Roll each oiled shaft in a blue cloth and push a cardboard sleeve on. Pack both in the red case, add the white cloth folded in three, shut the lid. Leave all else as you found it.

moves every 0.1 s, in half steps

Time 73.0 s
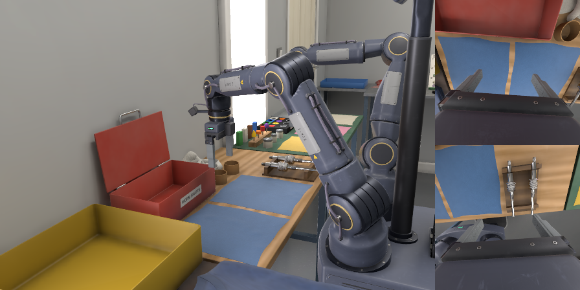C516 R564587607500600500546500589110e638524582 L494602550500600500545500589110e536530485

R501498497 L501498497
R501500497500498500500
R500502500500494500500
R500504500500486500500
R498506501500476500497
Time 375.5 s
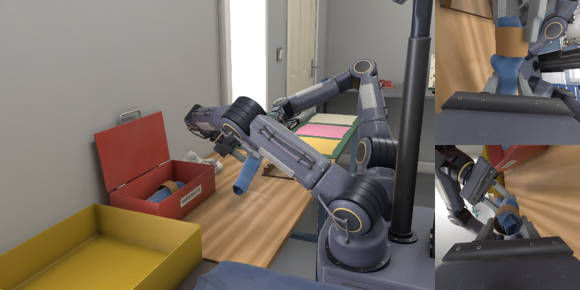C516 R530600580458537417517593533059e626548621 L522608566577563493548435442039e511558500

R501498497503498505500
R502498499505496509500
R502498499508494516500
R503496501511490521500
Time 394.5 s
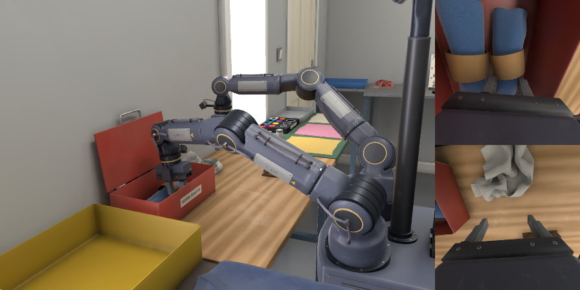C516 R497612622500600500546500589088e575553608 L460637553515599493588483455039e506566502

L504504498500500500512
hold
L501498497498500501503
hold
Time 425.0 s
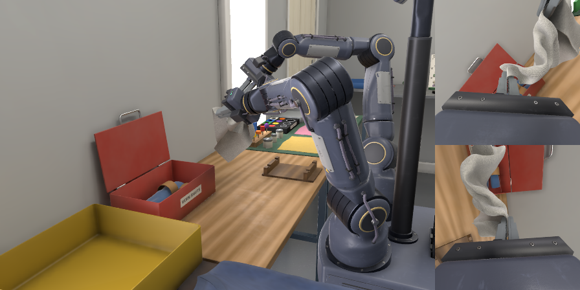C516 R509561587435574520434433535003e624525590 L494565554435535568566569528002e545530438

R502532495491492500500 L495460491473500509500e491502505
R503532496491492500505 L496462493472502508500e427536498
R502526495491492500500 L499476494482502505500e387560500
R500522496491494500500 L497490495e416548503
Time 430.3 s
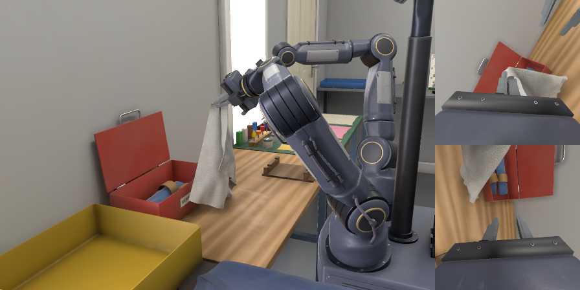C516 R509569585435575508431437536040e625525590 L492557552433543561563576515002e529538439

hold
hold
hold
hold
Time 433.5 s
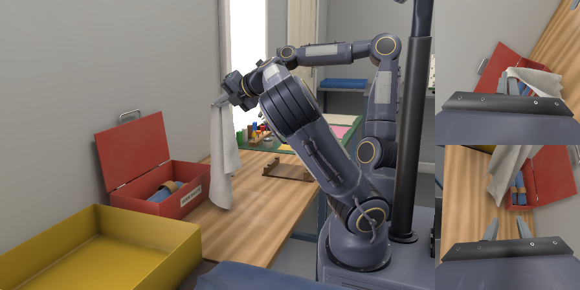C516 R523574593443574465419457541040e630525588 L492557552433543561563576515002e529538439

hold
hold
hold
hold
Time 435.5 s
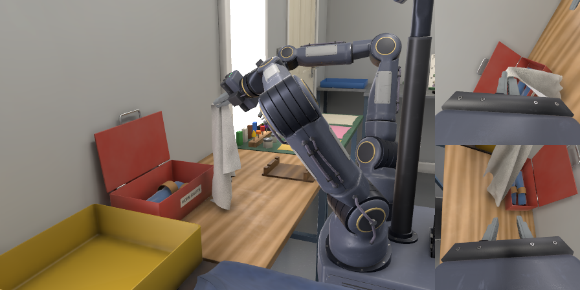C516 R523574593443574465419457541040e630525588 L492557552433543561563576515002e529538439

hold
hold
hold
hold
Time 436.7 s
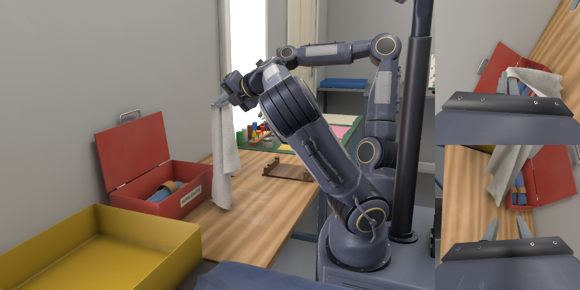C516 R523574593443574465419457541040e630525588 L492557552433543561563576515002e529538439

hold
hold
hold
L501494497502500504500
L499488498508500507500
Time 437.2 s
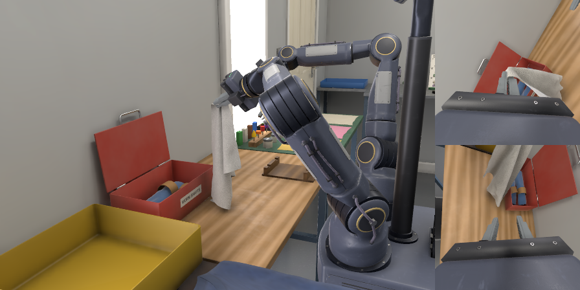C516 R523574593443574465419457541040e630525588 L492557552433542561562577516002e529538438

L495482498515498512500
L493478499520500517500
L496476500523504517500
L498476501524508517500
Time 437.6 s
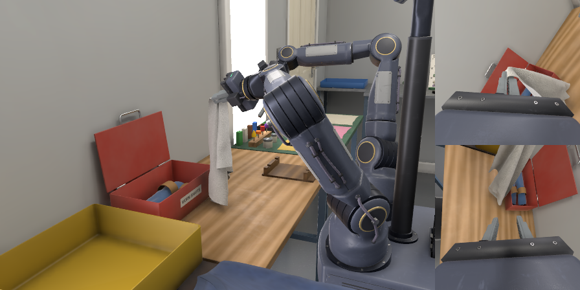C516 R523574593443574465419457541040e630525588 L491553552430527566554580526002e530539435

L499476503524510512500
L497474504523512509500
L495472503524514503500
L491472500525518500500e455556478
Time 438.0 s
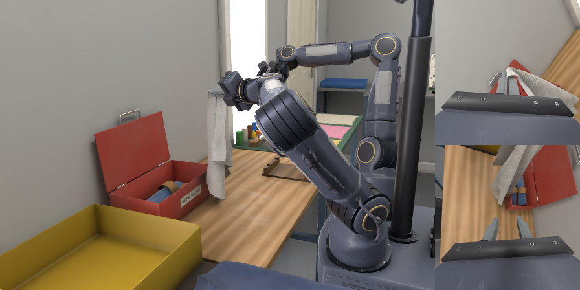C516 R523574593443574465419457541040e630525588 L490548553435510575552578534002e525545431

L495472498524522499500e456562476
L496474497521524498500
L499468498516524496500e491528475
L503466501512526496500e520496478
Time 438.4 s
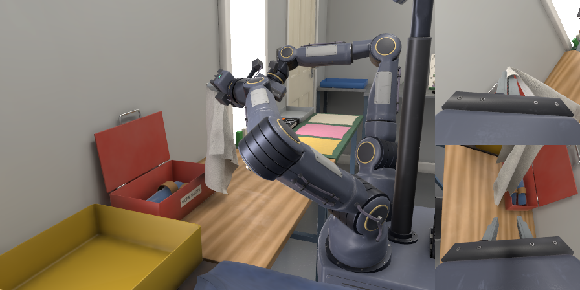C516 R523574593443574465419457541040e630525588 L488542553448500585560571537002e519555426

L505470502505522497500e541470483
L504478498501516497500e552456491
L505482497499514498500e594420503
L504484498499512498500e643386531
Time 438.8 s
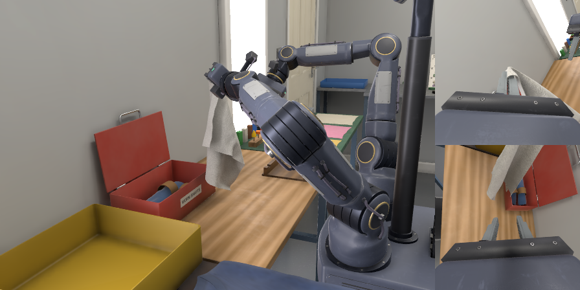C516 R523574593443574465419457541040e630525588 L489538553460499592565570529002e532545424

L504476500498512501500e661382567
L508470503493516504500e634408583
L513480502482520505500e581448568
L508484498475518504500
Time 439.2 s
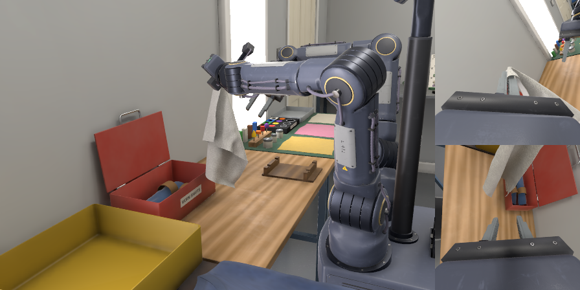C516 R523574593443574465419457541040e630525588 L490533554470504595567572518002e558526438

L505490493471510504500
L503492494469502505500
L504492495469496505500
L505494497471490506500
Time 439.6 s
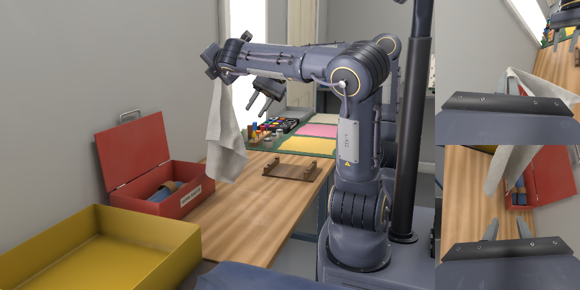C516 R523574593443574465419457541040e630525588 L490531553473524593565576499002e562524443

L508494498471486506500
L505494497471484506500
L505494497471484506500
L508494498472486508500
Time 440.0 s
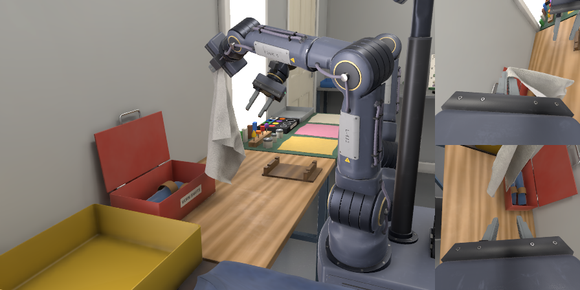C516 R523574593443574465419457541040e630525588 L491530553462541583562578490002e565522447

L508494498471486506500
L508494498471486506500
L507494496471486506500
L507494496471486506500
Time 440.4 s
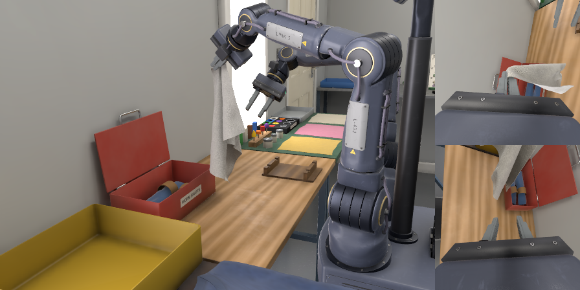C516 R523574593443574465419457541040e630525588 L492529552452555568561577480002e574519459

L507494496471488506500
L508494498474488507500
L507492496478488505500
L506494495484492504500
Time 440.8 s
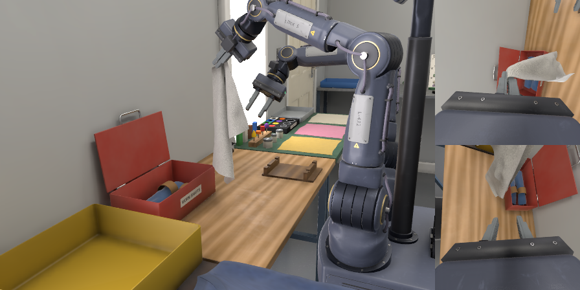C516 R523574593443574465419457541040e630525588 L493528552444565552560575472002e579519472

L504496495490496503500
hold
hold
hold
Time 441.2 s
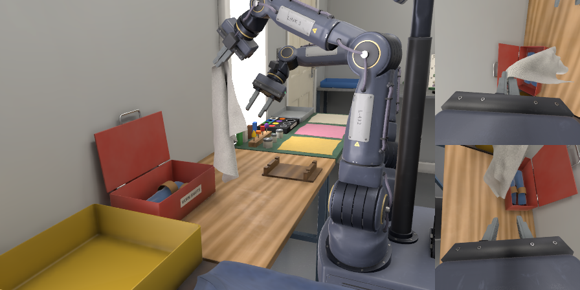C516 R523574593443574465419457541040e630525588 L494528552442566548560574469002e580519474

hold
hold
L503498496
hold
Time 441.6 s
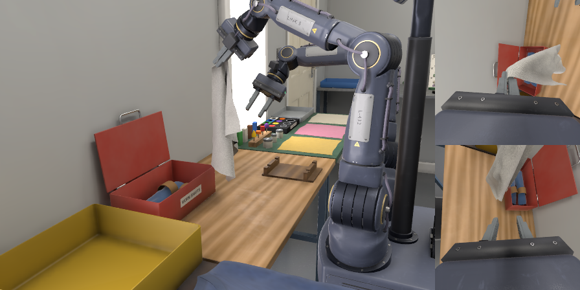C516 R523574593443574465419457541040e630525588 L494528552443566548560574469002e580519474

hold
hold
hold
hold
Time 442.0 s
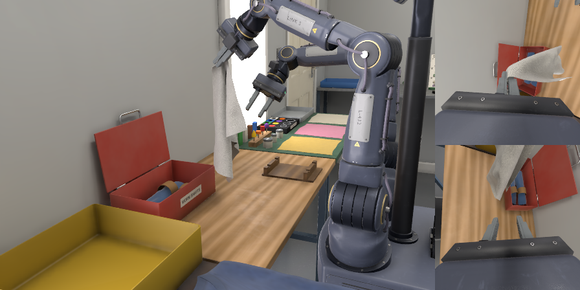C516 R523574593443574465419457541040e630525588 L494528552443566548560574469002e580519474

hold
hold
hold
hold
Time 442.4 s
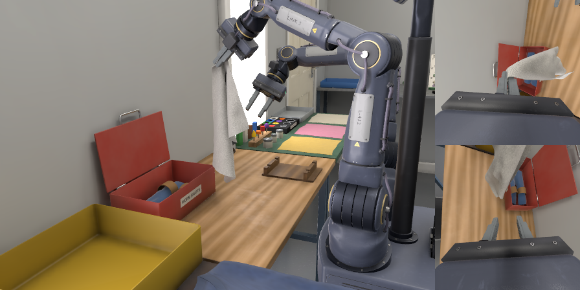C516 R523574593443574465419457541040e630525588 L494528552443566548560574469002e580519474

hold
hold
hold
hold
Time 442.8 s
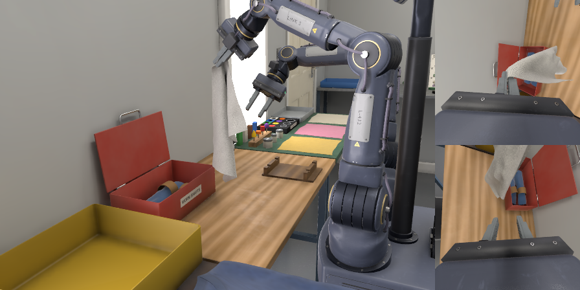C516 R523574593443574465419457541040e630525588 L494528552443566548560574469002e580519474

hold
hold
hold
hold
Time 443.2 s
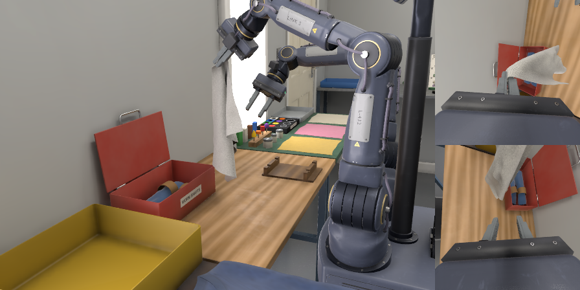C516 R523574593443574465419457541040e630525588 L494528552443566548560574469002e580519474

hold
hold
hold
hold
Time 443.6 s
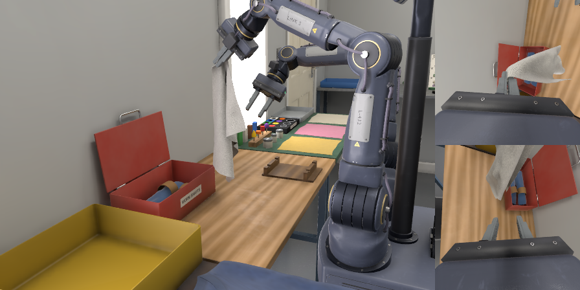C516 R523574593443574465419457541040e630525588 L494528552443566548560574469002e580519474

hold
hold
hold
hold
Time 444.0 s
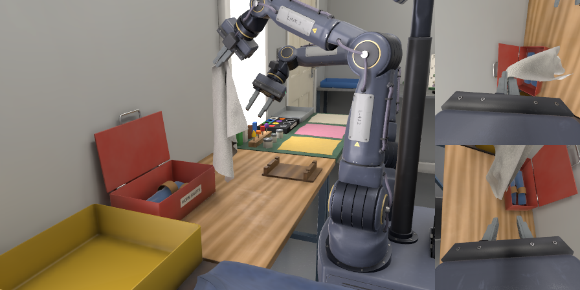C516 R523574593443574465419457541040e630525588 L494528552443566548560574469002e580519474

hold
hold
hold
hold
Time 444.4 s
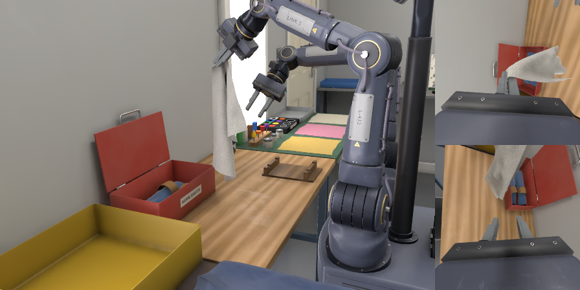C516 R523574593443574465419457541040e630525588 L494528552443566548560574469002e580519474

hold
hold
hold
hold
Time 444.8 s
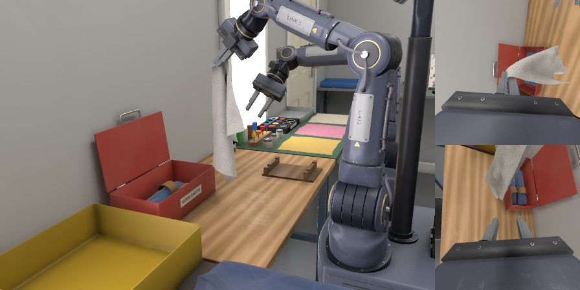C516 R523574593443574465419457541040e630525588 L494528552443566548560574469002e580519474

hold
hold
hold
hold
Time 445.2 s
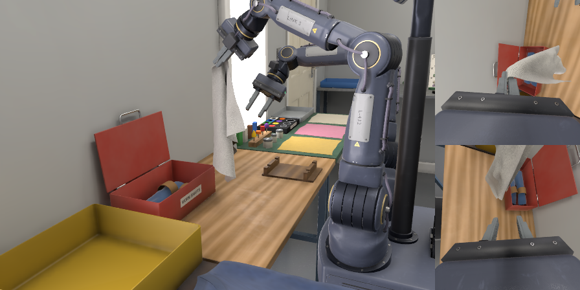C516 R523574593443574465419457541040e630525588 L494528552443566548560574469002e580519474

hold
hold
hold
hold
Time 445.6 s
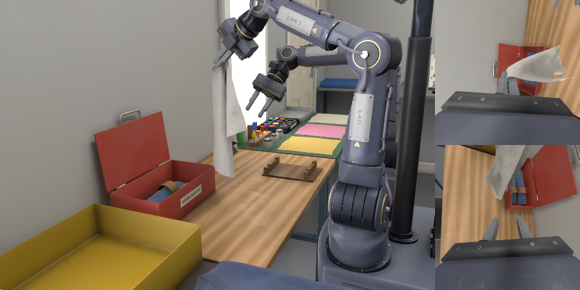C516 R523574593443574465419457541040e630525588 L494528552443566548560574469002e580519474

hold
hold
R502498490497502499500
R501496481494506501500
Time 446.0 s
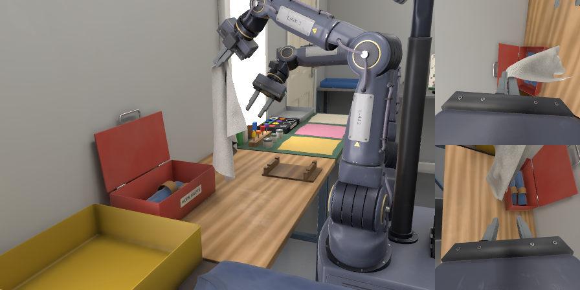C516 R523574592443574465420458543040e630525588 L494528552443566548560574469002e580519474

R503494467488512502500
R504492455481516503500
R503490446477520503500
R502490440475522504497
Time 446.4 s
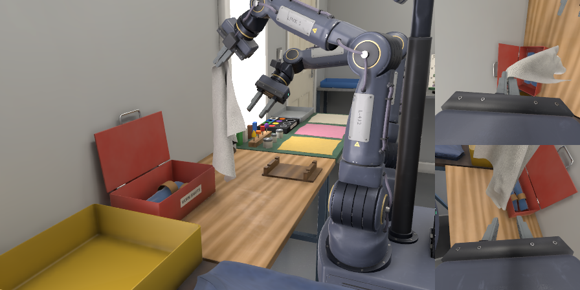C516 R523572583437568462427464558040e634524582 L494528552443566548560574469002e580519474

R503490437475522504500
R503488437475522504500e523492449
R502488438475524504500e522494448
R502490438475522504500e522498452
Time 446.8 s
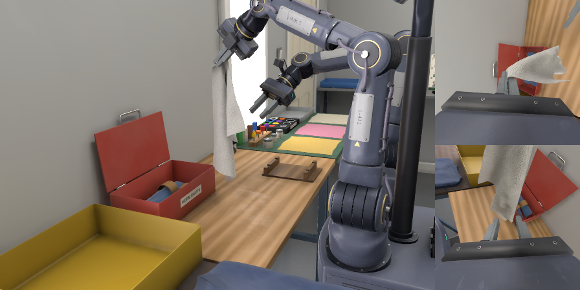C516 R524571570429559463439474575037e639522572 L494528552443566548560574469002e580519474

R499492442477520503500
R496492445479518504500 L501498497
R494494449481516503500
R492496450483514502500
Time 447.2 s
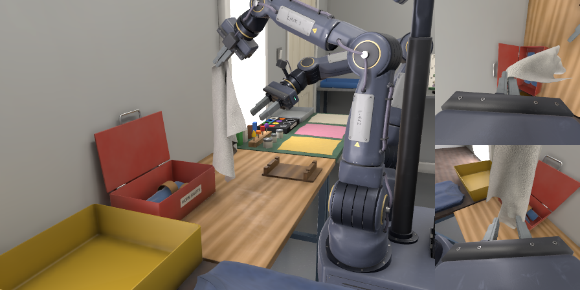C516 R522569559423552464450485585037e643522566 L494528552443566548560574469002e580519474

R488498452486512503500
R488498455488512502500
R488498456488512502500
R489496454486512503500
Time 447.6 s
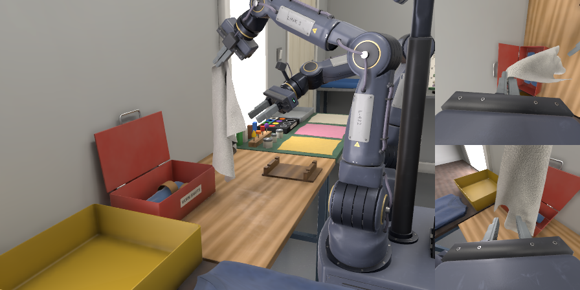C516 R520569550419548466458493591037e643523566 L494528552443566548560574470002e580519474

R491498457488510502500e495498496
R492498463489508501500e495498494
R493498474492506502500
R495498482495504503500
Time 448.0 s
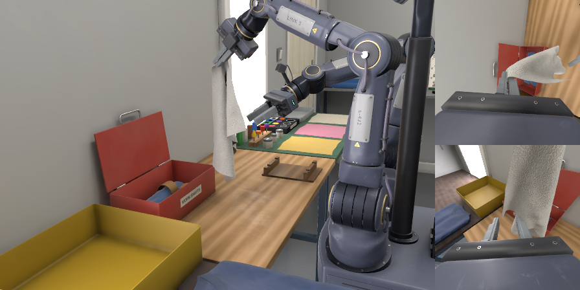C516 R518569543416544468463499593037e643522565 L494528551443566548560574470002e580519474

hold
hold
hold
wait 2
R497500495
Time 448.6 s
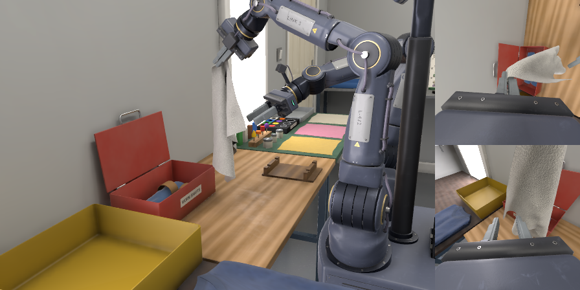C516 R518569543416544468464499593037e642522565 L494528552443566548560574470002e580519474

R492502489
R487504484
R484504483
R481506485
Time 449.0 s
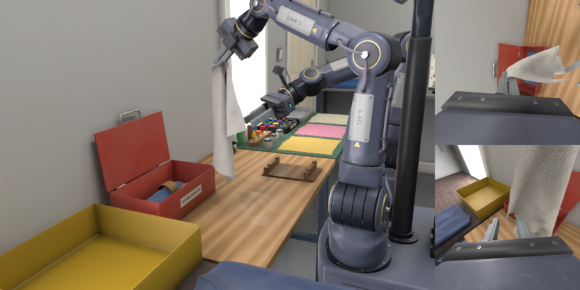C516 R515570540416544468464499593037e639522568 L494528552442566548560574470002e580519474

R479506486
R479508491
R481508490
R481508490
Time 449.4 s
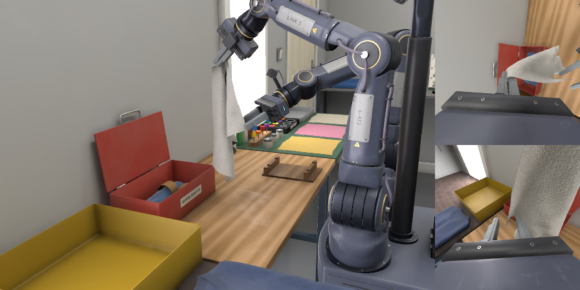C516 R510572538416544468464499593037e633521569 L494528552442566548560574470002e580519474

R481510490500500500497
R487508493
R494504497
hold
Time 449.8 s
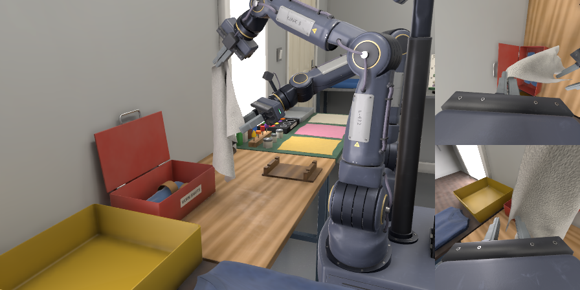C516 R507574537416544468464499593034e629520568 L494528552443566548560574469002e580519474

hold
hold
R501498497500500500491
hold
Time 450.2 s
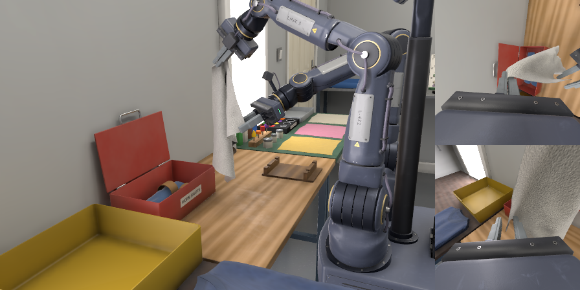C516 R507574536416544468464499593025e629520568 L494528552443566548560574470002e580519474

hold
hold
R503500501500500500492
hold
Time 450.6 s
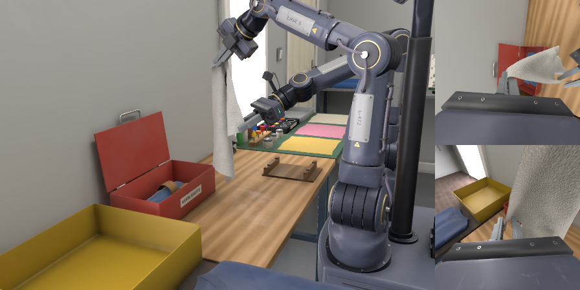C516 R507574536416544468464500593017e629520568 L494528551443566548560574470002e580519474

R502498499
hold
R501498497500500500492
R502500499
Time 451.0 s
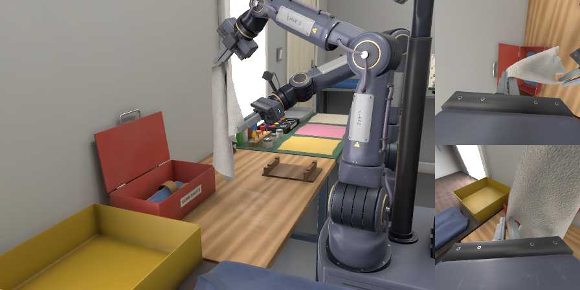C516 R507574536416544468464500593007e629520568 L494528551443566548560574470002e580519474

hold
hold
R502498499500500500495
hold
hold
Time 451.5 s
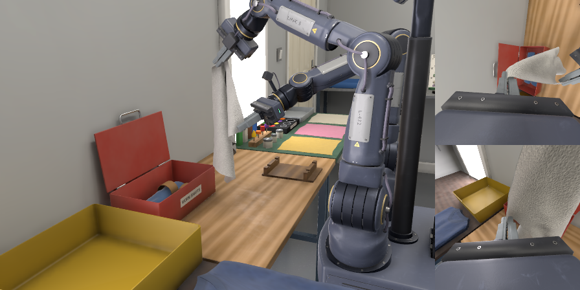C516 R507574537416544468464500593002e629520568 L494528552443566548560574470002e580519474

hold
hold
hold
hold
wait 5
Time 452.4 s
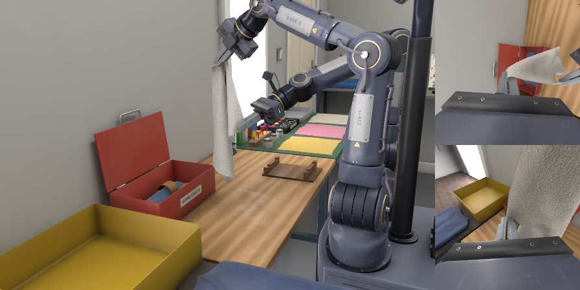C516 R507574537416544468464500593002e629520568 L494528552443566548560574470002e580519474

R503498501503500501500 L501500497
R502496504506500499500 L499500494
R501494506510500497500 L496500488498500501500
R499492507512498498500 L493500483498498501500
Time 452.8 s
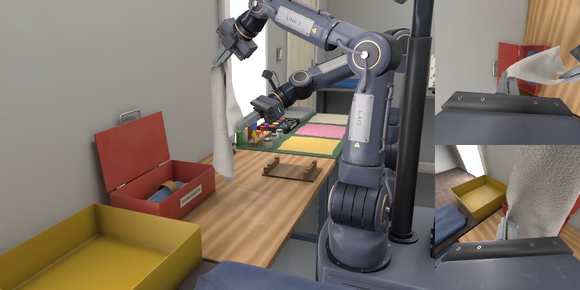C516 R507573538417547470464495593002e629520565 L493528550442566548560574469002e580519473

R498490513517498498500 L490500481
R499488519522498495500 L486500478499498503500
R499486519524498494500 L483502473497498504500
R499486519527498495500 L485502472498496501500
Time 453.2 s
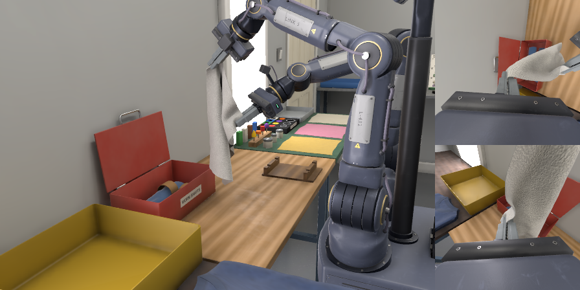C516 R506570541419553476462482591002e630520556 L489529545441566546559575469002e579519471

R498486522525498496500 L487502475498496501500
R497486520524498494500 L485502476
R497486520524498494500 L485502476497498504500
R498486522525498496500 L483502473
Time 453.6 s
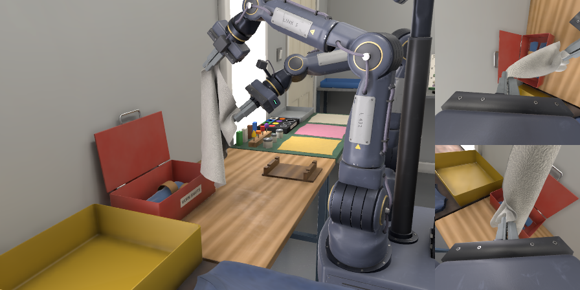C516 R506568546421560485459468585002e629520547 L486529540439566544559575470002e579519469

R500486522525496496500 L486502473498498501500
R499484523525496496500 L486502473498496501500
R497482520524498494500 L485502476
R495480516524498494500 L486502478499498503500
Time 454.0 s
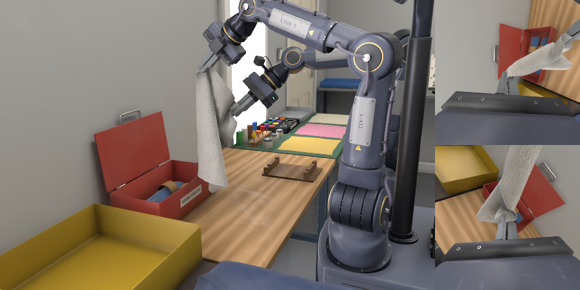C516 R505564550424564494456455578002e627521542 L483530535438566542559575470002e578519467

R492476515525498496500 L485502476497498504500
R488470515525498496500 L486502478
R487468514522498495500 L485504481498498501500
R484466513522498495500 L485504481498496501500
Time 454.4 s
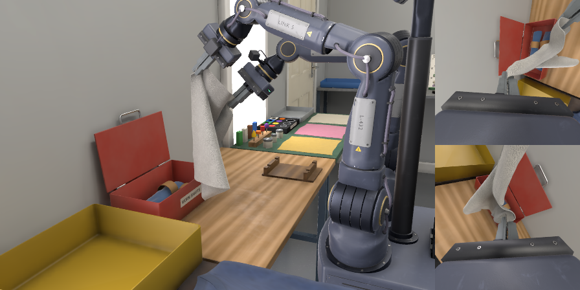C516 R502559553426567503453445569002e623522536 L479531531436565541558576470002e577519464

R486464512523498497500 L486502482
R484460513523496497500 L485502481498498501500
R484460513523496497500 L484502479499498503500
R484462513522498495500 L485504481497498504500
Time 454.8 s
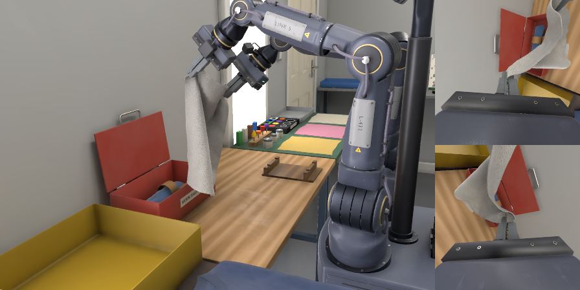C516 R498551556428568514449435557002e617523533 L475532526435565539558576470002e576519463

R485462510522498495500 L488502481
R486462512523498497500 L488502481498496501500
R484462513523498497500 L485504481498496501500
R484462513523498497500 L486504482
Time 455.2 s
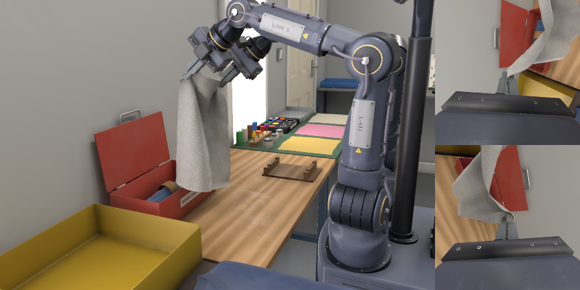C516 R494543558430567524446428544002e611524530 L472533522433565536558576471002e575519463

R484462513522496495500 L485502481499498503500
R486462512522496495500 L488502481
R489468510519498497500 L491502487498498501500
R493474508515500499500 L492502489498498501500
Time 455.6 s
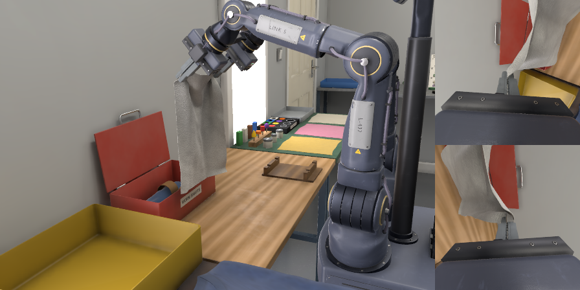C516 R491536561431565533443424532002e604526529 L469534519432565535558576471002e574519461

R497482506511500499500 L496500493
R497488504506498499500 L499498494
R501492502504498500500
R503496501
